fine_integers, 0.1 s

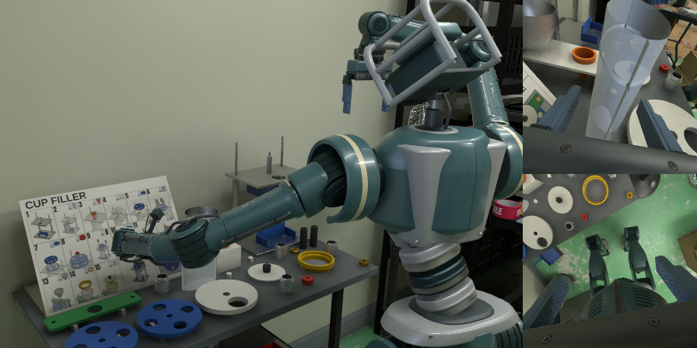R 288 -12 514, 0 0 -100, 0 -100 0, 110. L 451 410 109, 26 -89 -36, -96 -28 0, 72. Base. Camera -805 786 705, 87 -40 -27, -41 -91 3
28796,-1204,51403,-31413,-3,3,11000,45078,40964,10892,17206,-12932,11788,7200,0,0,0

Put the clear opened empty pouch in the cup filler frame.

28795,-1201,51402,-31412,-4,4,11000,45401,39839,10391,17206,-12929,11790,7200,-7,0,0
